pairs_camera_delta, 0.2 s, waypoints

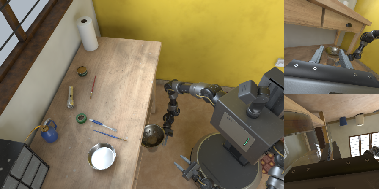R 168 383 1837, -22 89 -40, 97 17 -15, 10. L 226 405 1456, -69 -52 51, 72 -58 38, 50. Camera 2104, -6 -60 -80

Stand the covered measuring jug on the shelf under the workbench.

R: position x=-44 y=-4 z=+11 rotation rx=+0.4 ry=+2.1 rz=+4.6 grip=-9 | L: position x=+0 y=+0 z=+0
